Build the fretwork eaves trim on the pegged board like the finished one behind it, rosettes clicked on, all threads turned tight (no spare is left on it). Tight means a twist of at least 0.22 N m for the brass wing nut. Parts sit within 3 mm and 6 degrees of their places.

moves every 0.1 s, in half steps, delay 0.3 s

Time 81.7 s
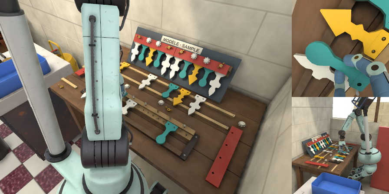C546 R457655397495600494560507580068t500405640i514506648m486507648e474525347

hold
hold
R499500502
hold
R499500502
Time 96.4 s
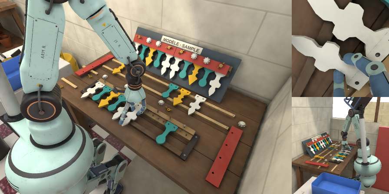C546 R482661379495600492562509578070t500405640i516505649m484506650e440525373

hold
R500500500
Ri507504500m493504500
Ri508505499m491505500
Rm491505499
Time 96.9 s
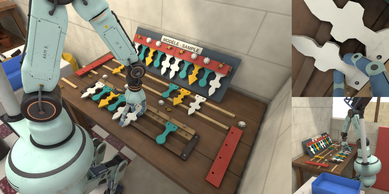C546 R482663379496600492562509578070t500405640i516505649m484506650e441526374

Ri508506499m492505499
Ri504504499m498503499
Ri501503499m500503499
Ri499502499m502502499
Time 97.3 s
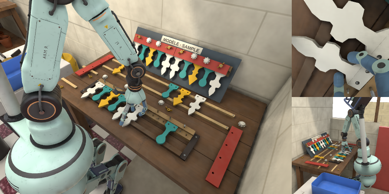C546 R482663379496600492562509578082t500405640i523510648m476510649e441526374

Rm501501499
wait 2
R500484500
R502466501
R510456510
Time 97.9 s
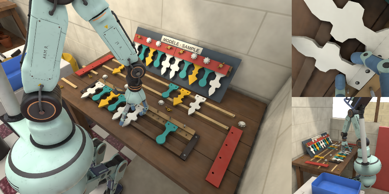C546 R482663379496600492562509578085t500405640i524514647m476514647e441526374

R524460522
R551478546499500502500
R576494569
R592500582
